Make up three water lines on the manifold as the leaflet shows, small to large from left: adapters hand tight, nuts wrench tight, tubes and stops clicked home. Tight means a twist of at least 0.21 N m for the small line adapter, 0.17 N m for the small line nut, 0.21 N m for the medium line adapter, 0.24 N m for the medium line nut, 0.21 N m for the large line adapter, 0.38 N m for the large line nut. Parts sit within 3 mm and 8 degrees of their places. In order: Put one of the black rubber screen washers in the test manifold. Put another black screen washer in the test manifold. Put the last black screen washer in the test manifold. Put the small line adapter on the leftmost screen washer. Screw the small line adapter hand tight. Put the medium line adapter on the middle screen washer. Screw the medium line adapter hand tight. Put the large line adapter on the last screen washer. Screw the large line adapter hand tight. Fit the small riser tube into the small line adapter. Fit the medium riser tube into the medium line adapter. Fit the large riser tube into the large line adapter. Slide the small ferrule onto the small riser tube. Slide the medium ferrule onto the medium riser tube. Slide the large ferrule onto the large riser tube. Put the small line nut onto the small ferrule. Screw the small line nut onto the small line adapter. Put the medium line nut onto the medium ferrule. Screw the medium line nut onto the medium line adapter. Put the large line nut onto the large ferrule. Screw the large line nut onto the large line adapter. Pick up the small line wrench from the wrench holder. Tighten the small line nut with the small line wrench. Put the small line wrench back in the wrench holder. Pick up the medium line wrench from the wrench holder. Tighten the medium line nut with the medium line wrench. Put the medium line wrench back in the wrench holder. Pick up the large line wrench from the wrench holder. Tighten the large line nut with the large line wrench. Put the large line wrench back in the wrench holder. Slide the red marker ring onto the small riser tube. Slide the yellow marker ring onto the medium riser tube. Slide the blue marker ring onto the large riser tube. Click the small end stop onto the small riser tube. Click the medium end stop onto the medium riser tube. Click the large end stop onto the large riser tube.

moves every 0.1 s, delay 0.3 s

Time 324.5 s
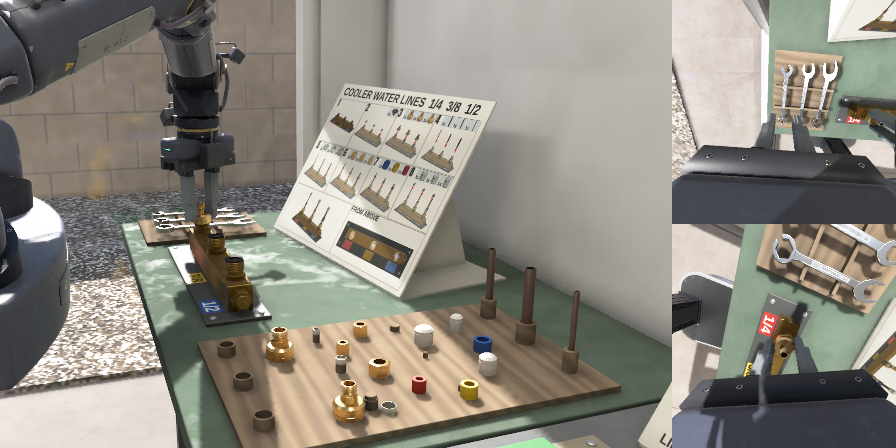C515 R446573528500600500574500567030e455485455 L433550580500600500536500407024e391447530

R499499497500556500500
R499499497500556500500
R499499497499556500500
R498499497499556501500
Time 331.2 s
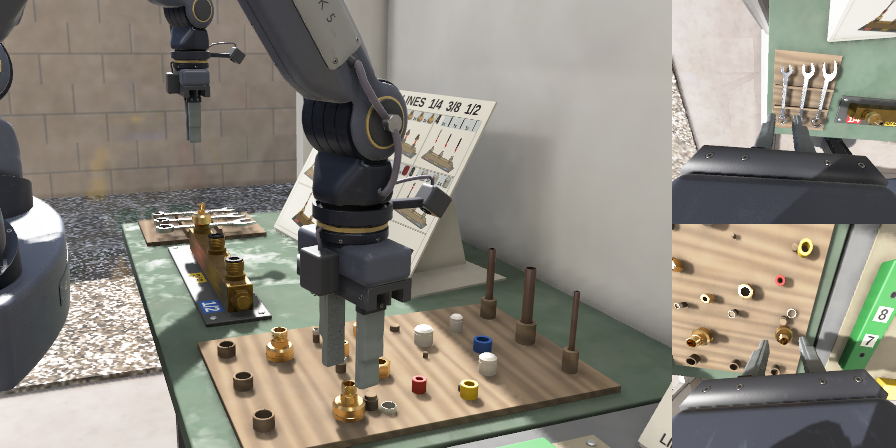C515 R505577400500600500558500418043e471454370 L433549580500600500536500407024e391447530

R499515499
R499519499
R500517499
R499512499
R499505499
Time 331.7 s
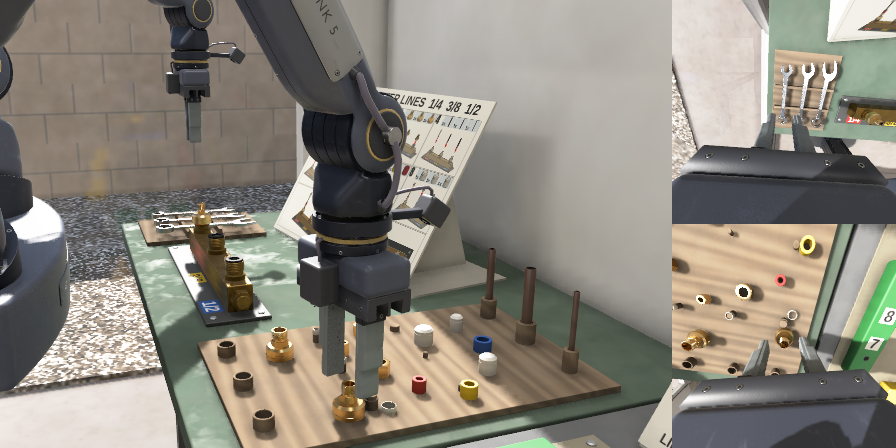C515 R505580400499600500558500418043e473456371 L433549580500600500536500407024e391447530

hold
hold
R500499500500500500460
R500499500500500500460
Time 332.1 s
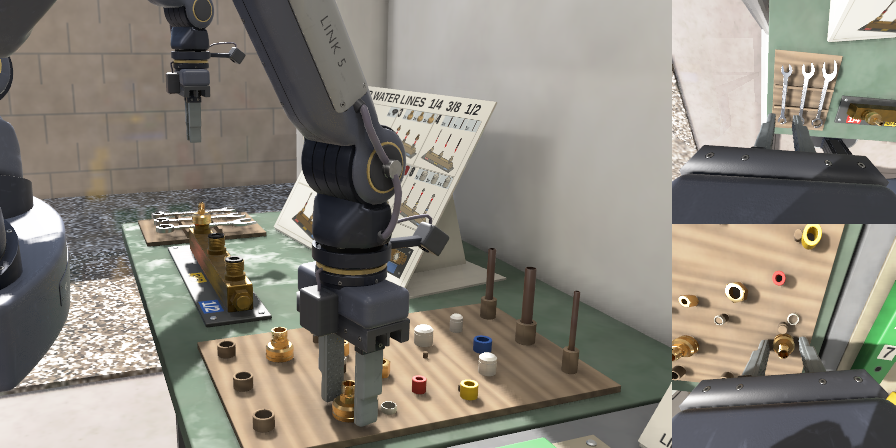C515 R505586400499600500558500418043e477460372 L433549580500600500536500407024e391447530

R499500500500500500460
R499500499
hold
R499499499500500500470
hold
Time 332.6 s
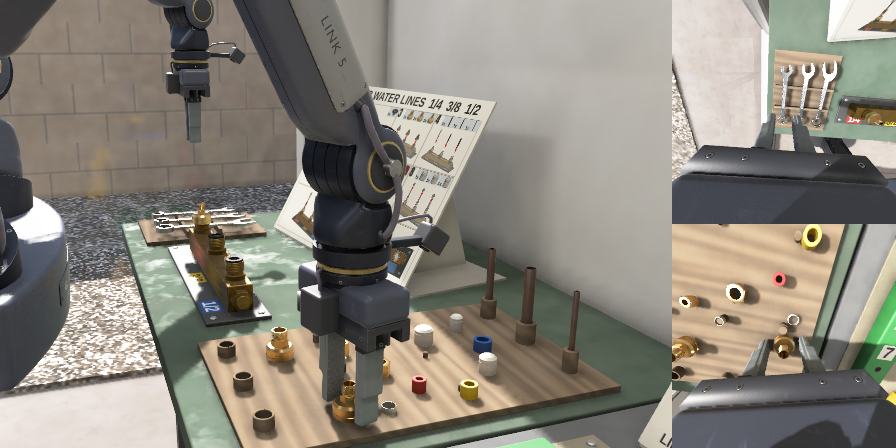C515 R505586400499600500558500418043e477460373 L433549580500600500536500407024e391447530

hold
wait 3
R500491500
R500480500
R498466501500499499500
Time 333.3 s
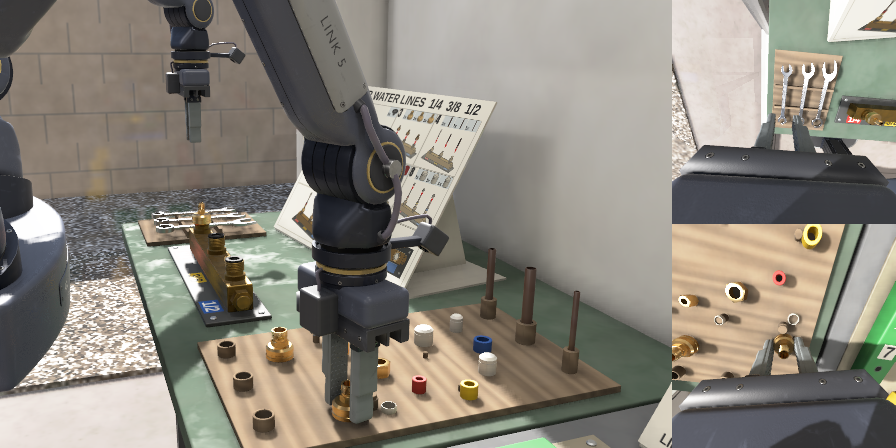C515 R505586400499600500558500419030e477459372 L433549580500600500536500407024e391447530

R496457505500497500500
R491465516500491500500
R487481527500485500500e493493503
R484492533500481500500
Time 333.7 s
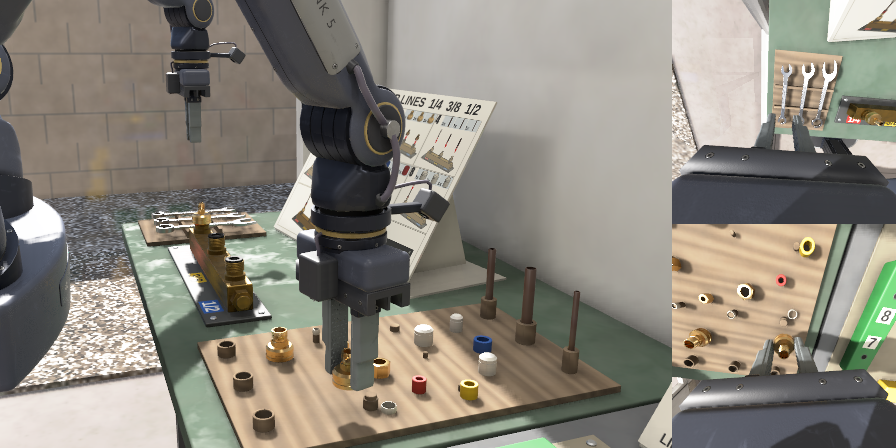C515 R504576400500600500559500419030e471455371 L433549580500600500536500407024e391447530

R483496534500480501500
R483497534500480500500
R484497533500481500500
R483497533501481500500
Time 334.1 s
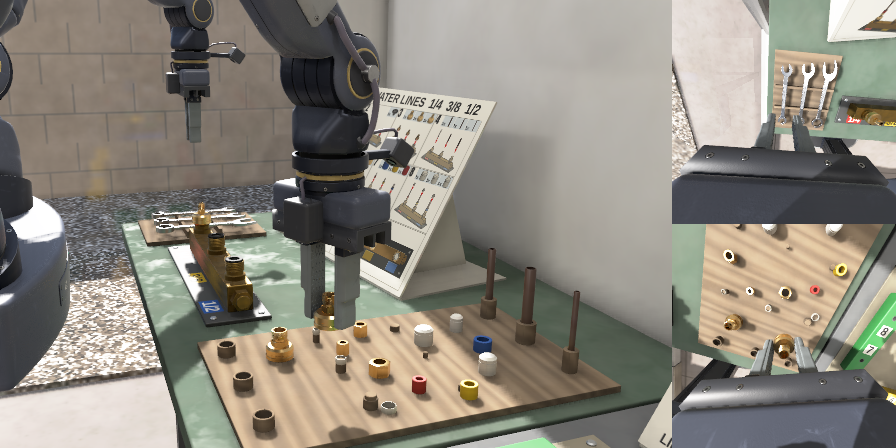C515 R499568412500600500575500434030e466450371 L433549580500600500536500407024e391447530

R483498534501480500500
R483497534500480500500
R483497533500481500500
R484497532501481500500
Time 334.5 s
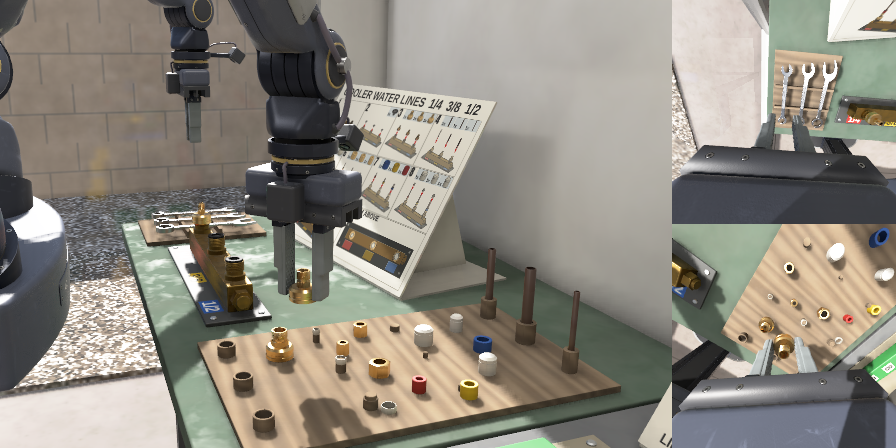C515 R492567426500600500591500459030e468450378 L433550580500600500536500407024e391447530

R484498533501481500500
R484498533500481500500
R484497533500481500500
R483497533500481500500
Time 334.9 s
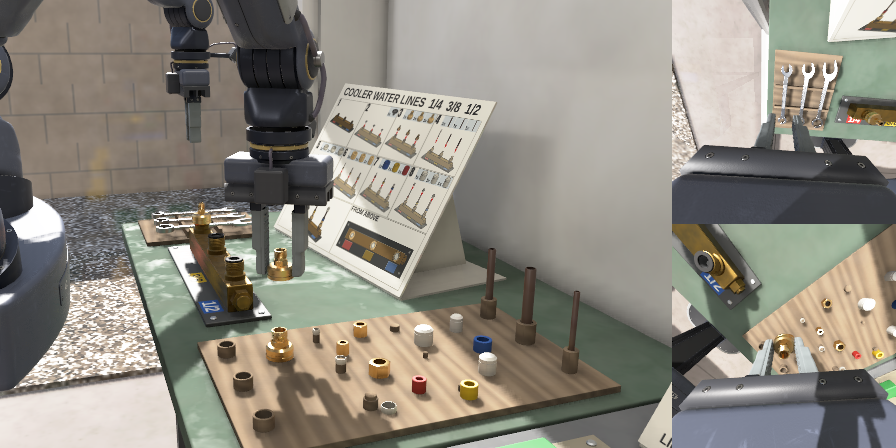C515 R485566441500600500599500487030e471452386 L433550580500600500536500407024e391447530

R483497532500481500500
R484497533501481500500e507511522
R484497534501480500500e507512522
R484498533500481500500
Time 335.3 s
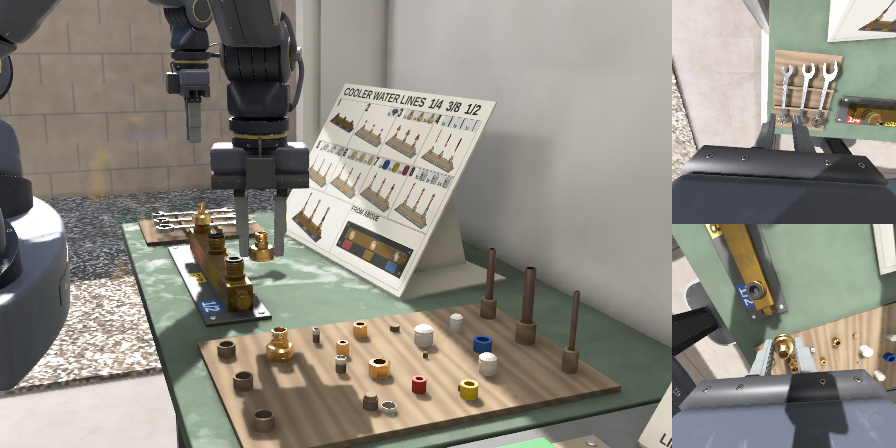C515 R478565456500600499599500515030e473454396 L433550580500600500536500407024e391447530

R483497533500481500500
R483497533501480500500
R484497532501480500500
R484497532500481500500
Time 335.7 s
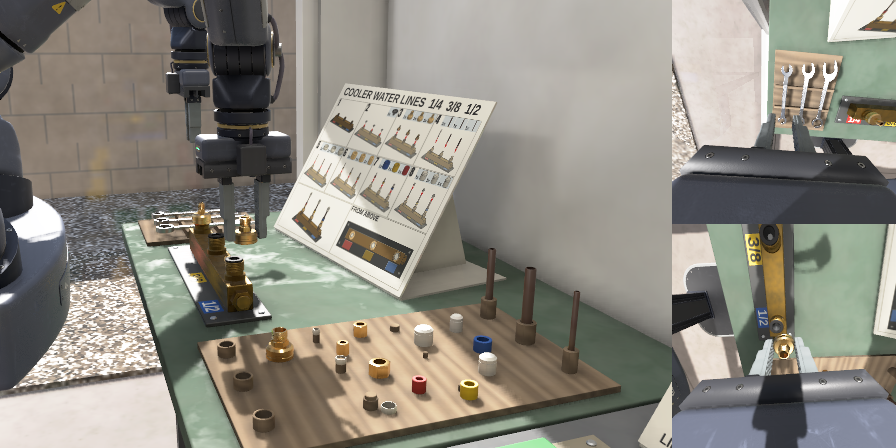C515 R471564471500600499590500543030e475459406 L433550580500600500536500407024e391447530

R483497533500481500500
R483497533501481500500
R484498531501481500500
R487498525501485500500
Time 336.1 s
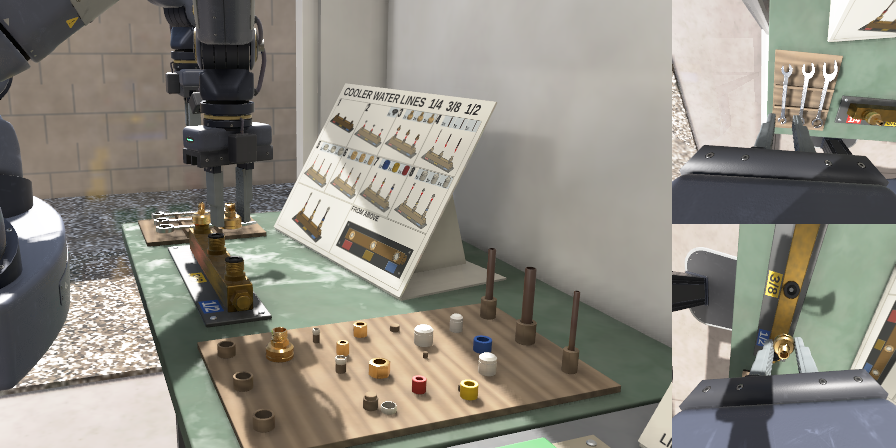C515 R464563485500600499574501568030e475464417 L433550580500600500536500407024e391447530

R490498519501489499500
R495498510500494499500
R498499503500498500500
hold
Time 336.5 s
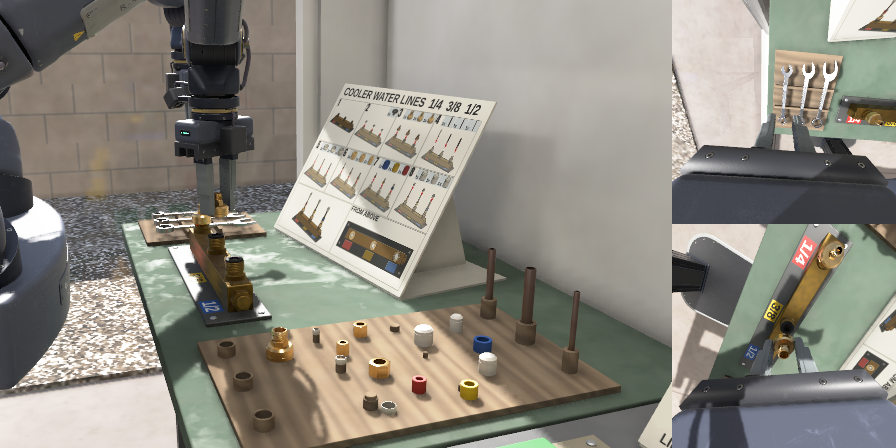C515 R458563498500600500555500584030e472469428 L433550580500600500536500407024e391447530

hold
R499499498
hold
R499500499500498500500
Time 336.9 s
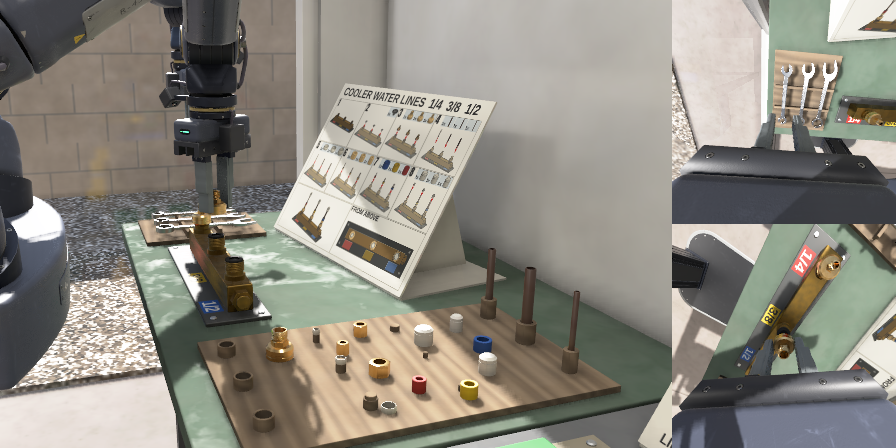C515 R457563499500600500552500586030e472470430 L433550580500600500536500407024e391447530

R500502499500494500500
R500504499500489500500
R499506499500485500500e506510501
R499506499500483500500
R500507498500482500500
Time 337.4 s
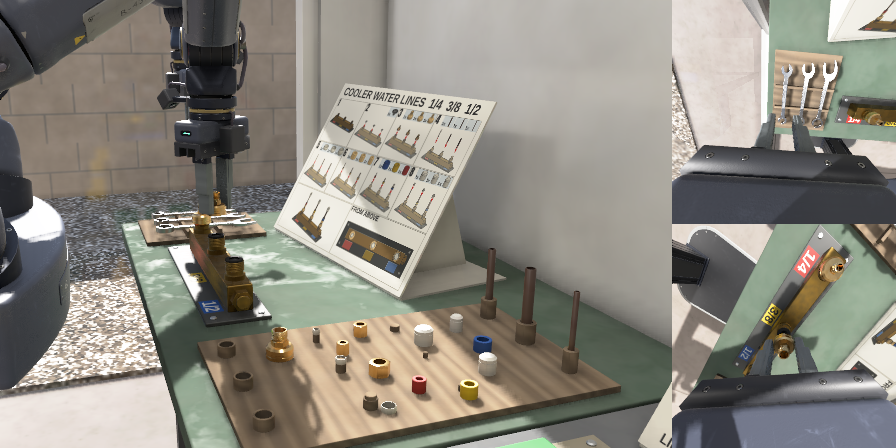C515 R457563499500600500546500589030e472470430 L433550580500600500536500407024e391447530

R499507499501482500500
R499507499501483500500
R499507499500487500500
R500506498500492499500
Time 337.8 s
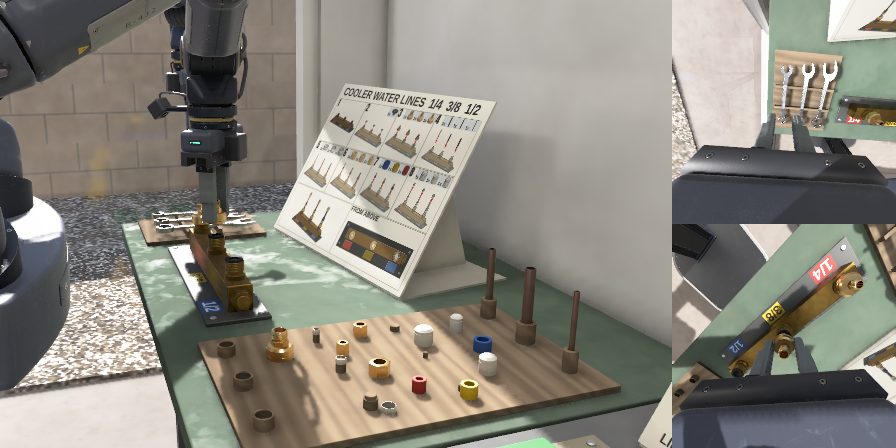C515 R457567499500600500522501598030e474474431 L433550580500600500536500407024e391447530

R500505499500496499500
R500505499500498500500
R500505499
R500504499
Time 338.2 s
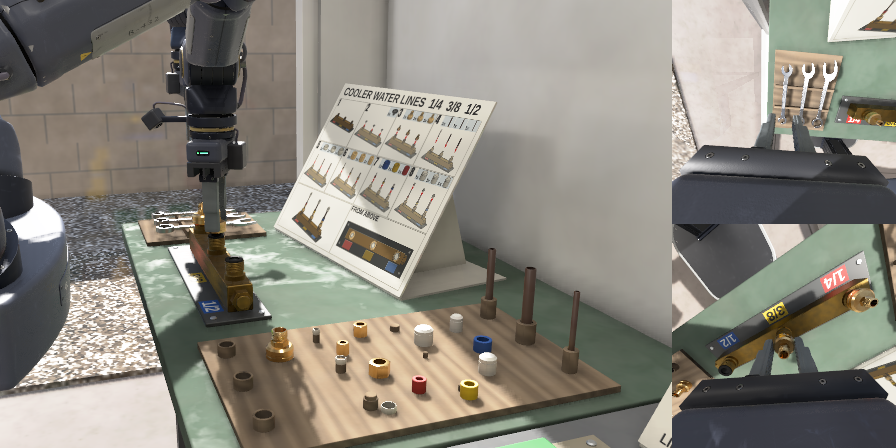C515 R457570499500600500506500600030e475476431 L433550580500600500536500407024e391447530

R499503499500512500500
R499501499500534500500
R499500499500550500500e492492504
R499500499500553500500
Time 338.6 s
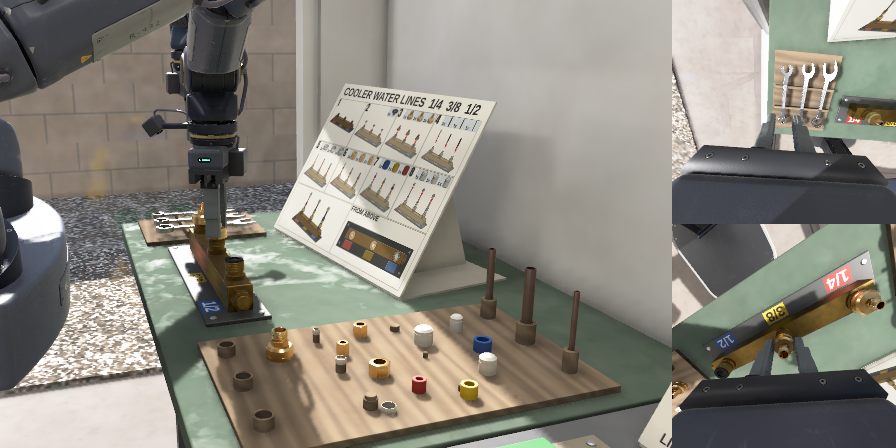C515 R457572499500600500506500600030e476478432 L433550580500600500536500407024e391447530

R499500499500555500500
R499500499500554500500
R499500499500554499500
R499500499500554500500e488491506
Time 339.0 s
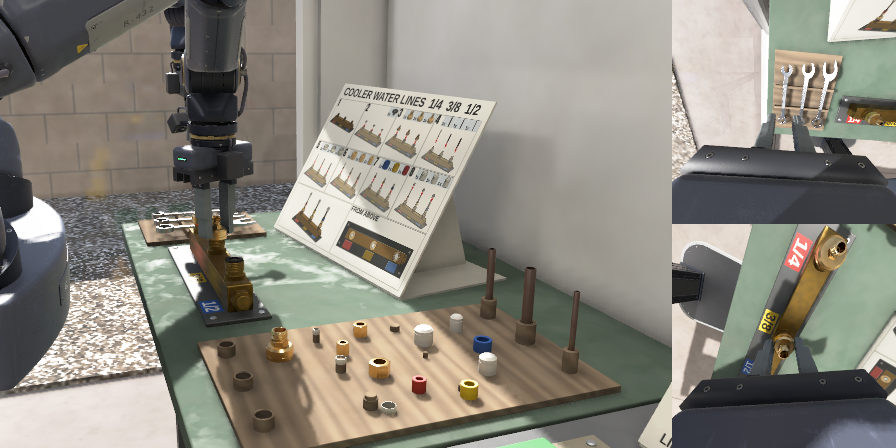C515 R457572499500600500570501571030e472474433 L433550580500600500536500407024e391447530

R499500499500554500500
R499500499500554500500
R499500499500553500500
R500500499500554500500
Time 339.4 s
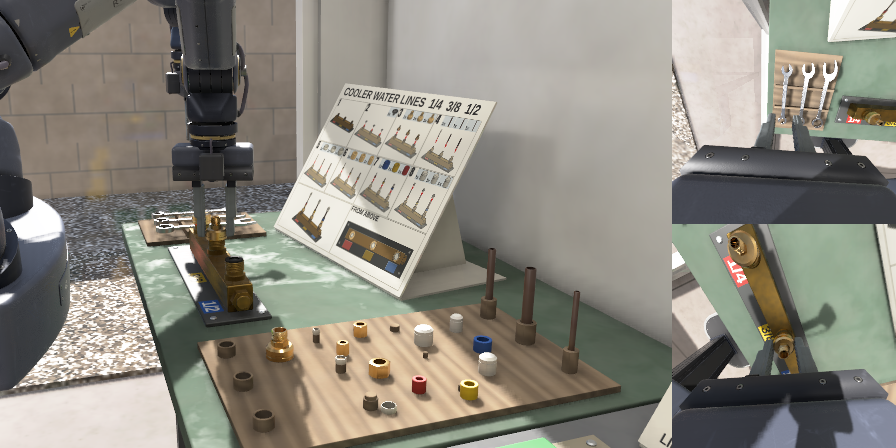C515 R457572499500600500600500498030e467469435 L433550580500600500536500407024e391447530

R500500499500554500500e486493506
R500500499500554499500
R500500499500554500500
R500500499500554500500
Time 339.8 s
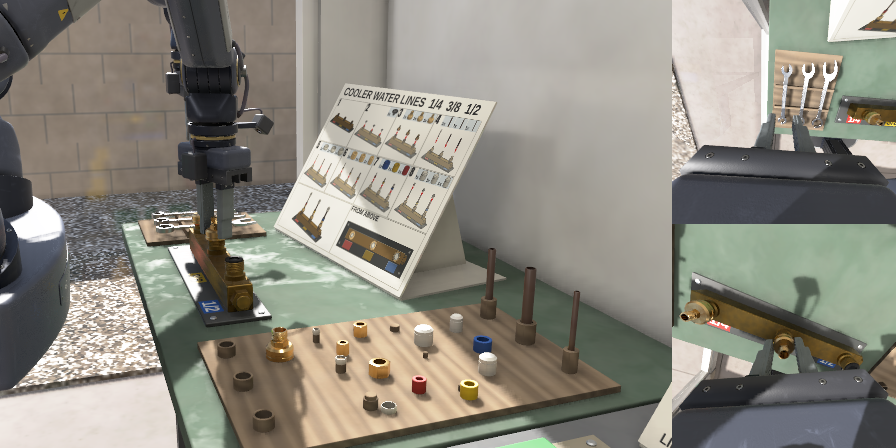C515 R457572499499600500568500427030e460464438 L433550580500600500536500407024e391447530

R500500499500555499500
R500500499500554499500e482496508
R500500499500554500500
R500500499500554500500
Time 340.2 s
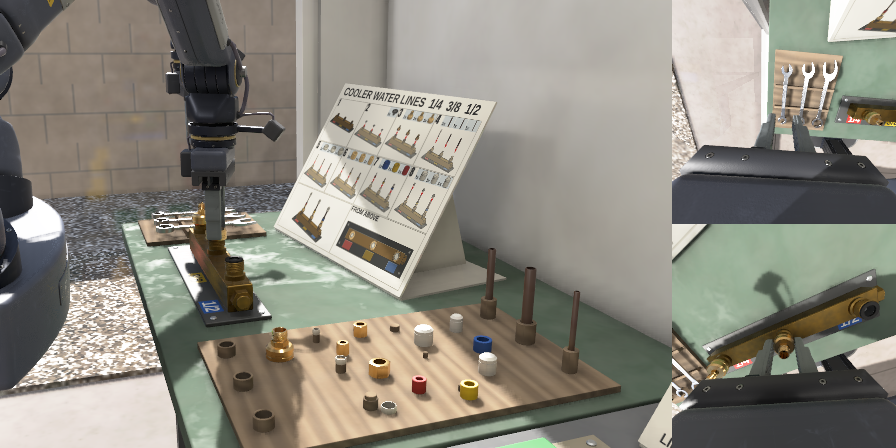C515 R457572499499600500494500400030e452461441 L433550580500600500536500407024e391447530

R500500499500554500500
R500500499500554500500
R500500499499542500500
R500500499499521500500
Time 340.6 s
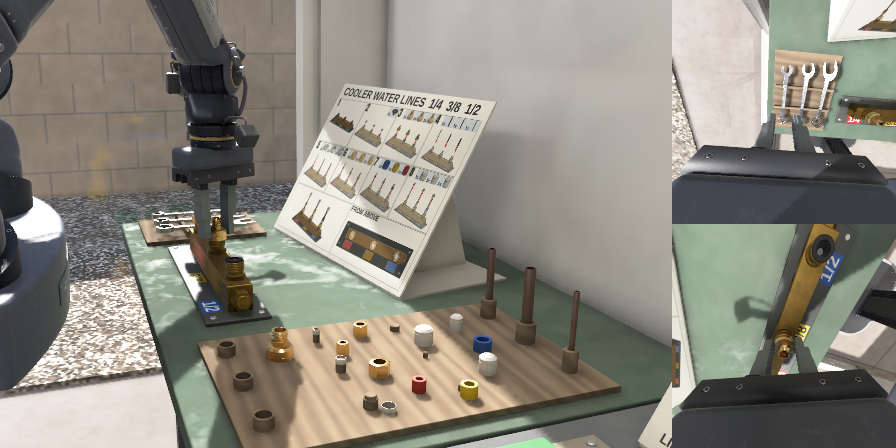C515 R457572499500600500423500436030e444459444 L433550580500600500536500407024e391447530

hold
hold
R500500499500499500514
R500500499500499500507
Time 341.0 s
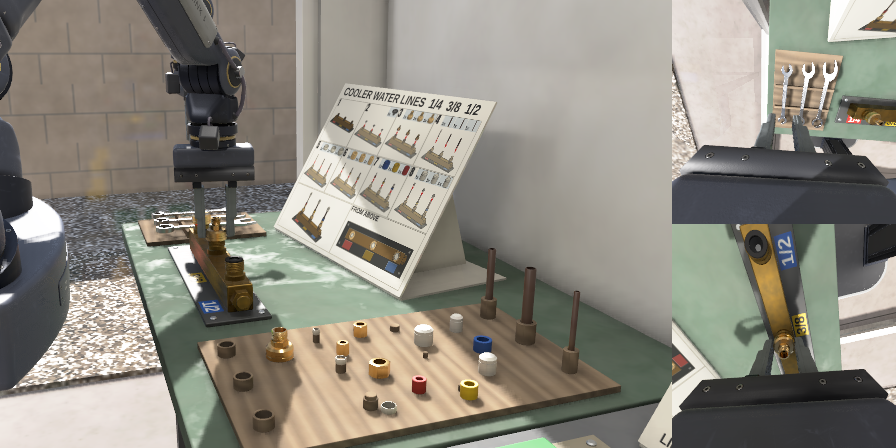C515 R457572499500600500402500479030e437459447 L432550580500600500536500407024e391447530

hold
hold
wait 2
R499499498500496500500
R499499498500477500500
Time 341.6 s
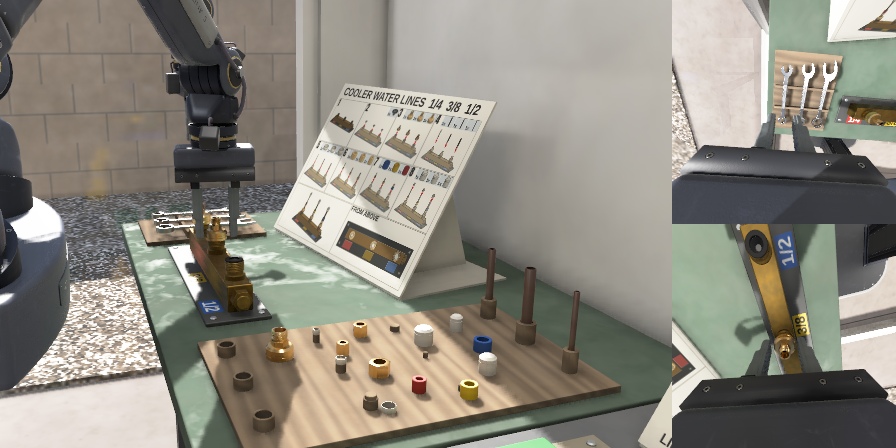C515 R457573499500600500402500479037e437459447 L433550580500600500536500407024e391447530

R499498499501456500500e519501492
R500498499501446500500
R500499499500443500500
R499500499500443500500
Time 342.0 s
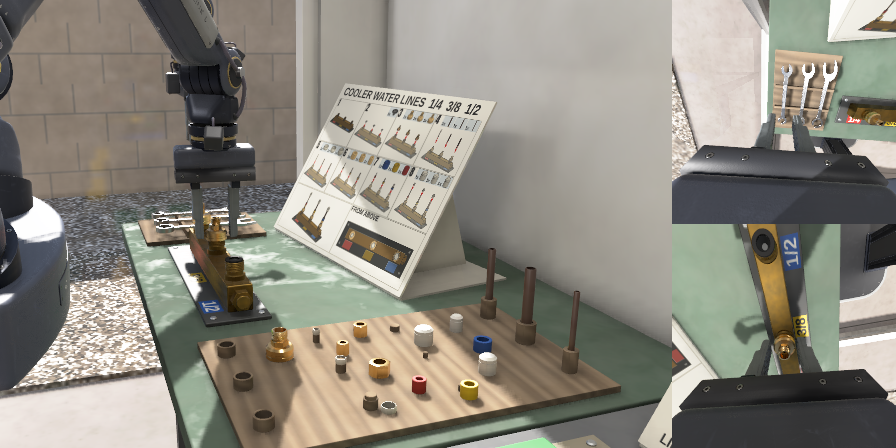C515 R457573499500600500406500466037e439459446 L433550580500600500536500407024e391447530

R499500499500444500500
R499499498500444500500
R499499499500444500500e523508492
R500499499500445500500
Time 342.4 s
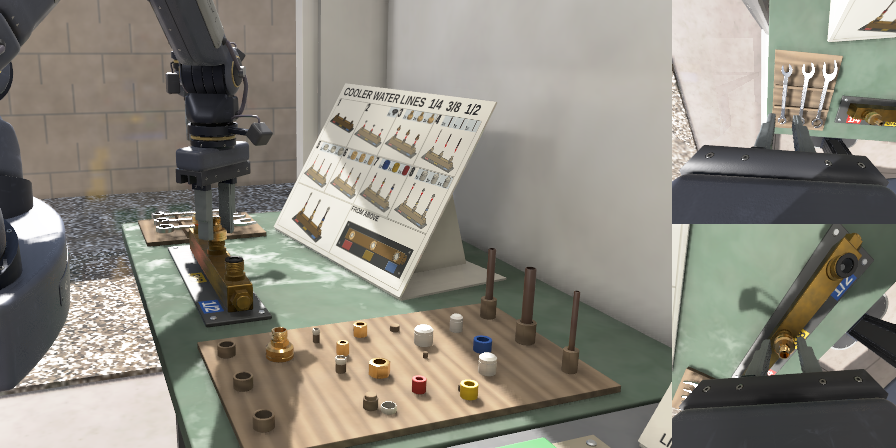C515 R457572499500600500461500408037e448460443 L433550580500600500536500407024e391447530

R500500499500444500500
R499500499500444500500
R499499499500444500500
R500499499500444500500
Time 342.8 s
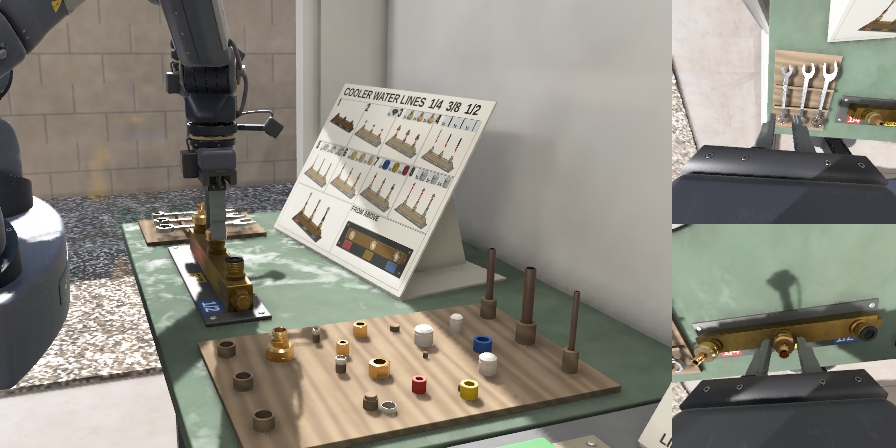C515 R457572499500600500542500409037e457463439 L433549580500600500536500407024e391447530

R500500499500444500500
R499500499500444500500e518514494
R499499499500444500500
R500499498500443500500
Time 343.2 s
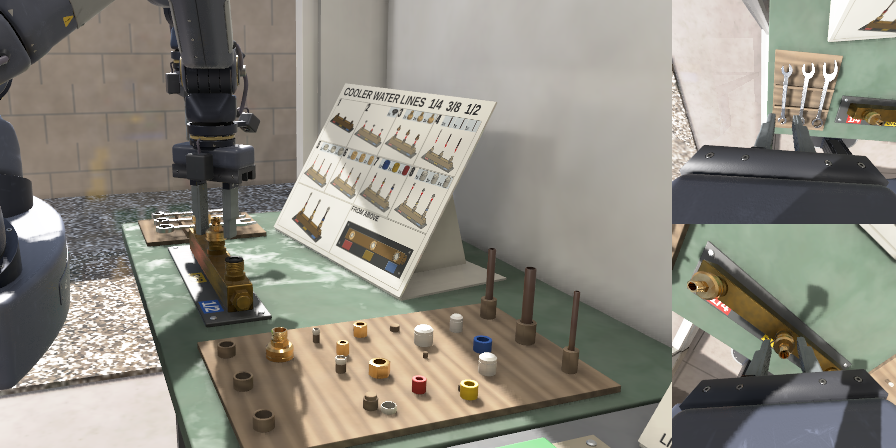C515 R457572499500600500595500470037e463467437 L433550580500600500536500407024e391447530

R499500498500444500500
R499499499500445500500
R499499499500444500500
R500500499500444500500e512515495
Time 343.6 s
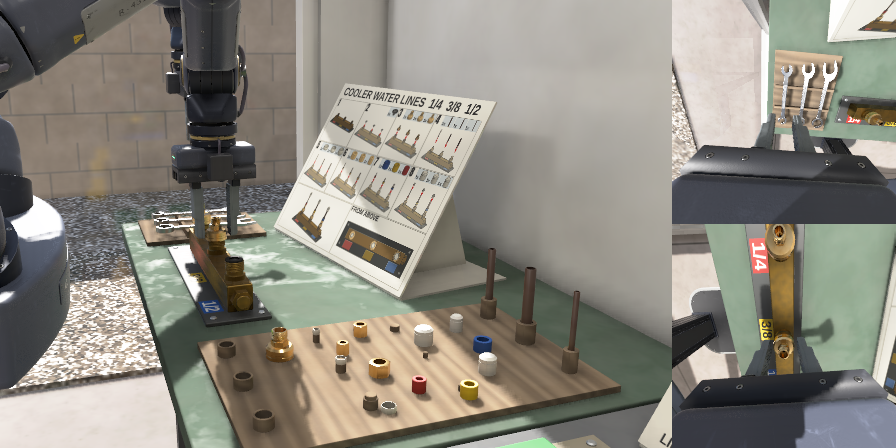C515 R457572499500600500586500551037e470472434 L433550580500600500536500407024e391447530

R500500499500443500500
R500499499500445500500
R499499499500444500500
R499499499500444500500e510514496
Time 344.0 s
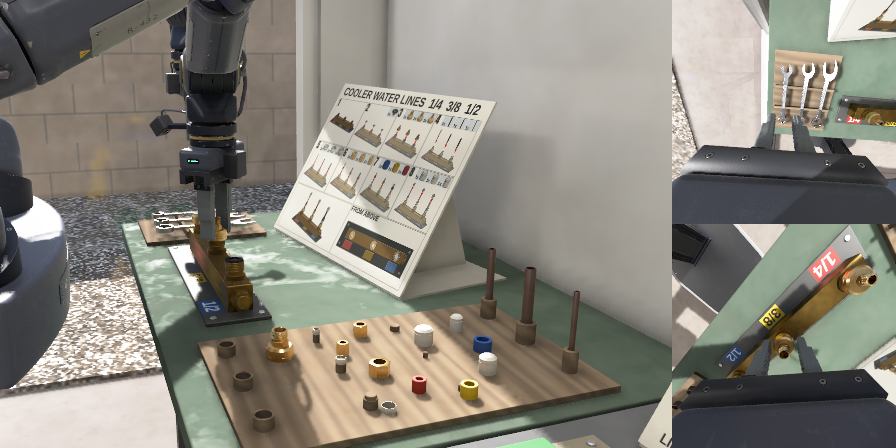C515 R457572499500600500520500598037e475477432 L432550580500600499536500407024e391447530

R499500499501448500500
R500500499501467500500
R499499498500488500500
R499499499
